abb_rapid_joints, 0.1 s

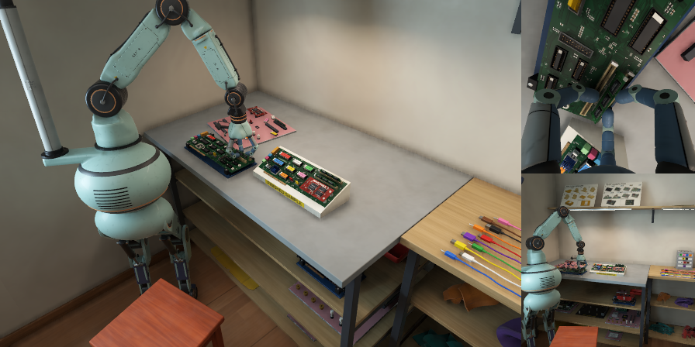R joints 87 40 116 19 24 -50, -3 -442 34, 0 0 -100, 59 -81 0, 26, tips 0 -23 133, 17 10 133, -19 10 132. Torso joints 281. Base. Camera -1304 -469 805, 83 -2 -55, -7 -100 -6
MoveAbsJ [86.6,39.9,116.4,18.6,24.5,-49.8], vmax, fine, tool0;
g_MoveTo 26.3;
Set_thumb [0.0,-22.8,132.6];
Set_index [16.8,9.7,132.5];
Set_middle [-18.6,10.4,132.4];
Set_torso [280.9];
Set_base [0.0,0.0,0.0];

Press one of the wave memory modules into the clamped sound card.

MoveAbsJ [86.8,37.8,116.6,17.5,26.3,-48.7], vmax, fine, tool0;
g_MoveTo 10.0;
Set_thumb [0.0,-15.0,128.9];
Set_index [8.5,5.1,127.4];
Set_middle [-9.8,5.8,127.2];
